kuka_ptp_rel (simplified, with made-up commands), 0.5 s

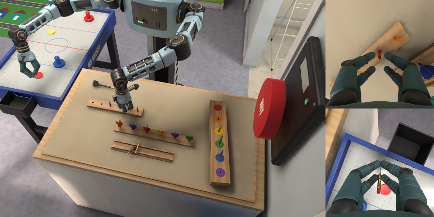R joints 61 71 -56 62 -87 75 -133, 539 -536 83, 31 18 -94, 50 -87 0, 0, tips 19 -5 131, 19 8 131, -19 10 131, -19 -11 131. L joints 94 7 -109 59 104 -76 -76, 558 29 59, 0 0 -100, 59 81 0, 18, tips 19 17 131, 19 -17 131, -19 -18 131, -19 18 131. Torso joints 645. Base. Camera 1232 481 1142, -55 -20 -81, -34 94 0

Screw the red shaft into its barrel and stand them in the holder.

L: PTP_REL {A1 -0.03, A2 -0.17, A3 0.04, A4 -0.22, A5 0.01, A6 -0.06, A7 -0.03}
L: GRIP(1.0)
L: SET_thumb({thumb_x 0.0, thumb_y -6.7, thumb_z 0.0})
L: SET_index({index_x 0.0, index_y 6.0, index_z 0.0})
L: SET_middle({middle_x 0.0, middle_y 4.6, middle_z 0.0})
L: SET_ring({ring_x 0.0, ring_y -6.0, ring_z 0.0})
